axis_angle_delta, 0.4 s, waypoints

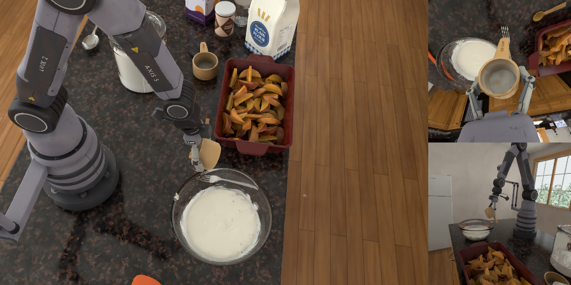R 348 16 216, 23 1 -97, 3 100 2, 67. Camera 425 -421 973, -6 53 -85, 99 16 3

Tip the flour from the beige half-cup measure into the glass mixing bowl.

position: -6.1 6.1 -7.0; rotation: -0.04 0.99 0.12 35.8; gripper: 5.7
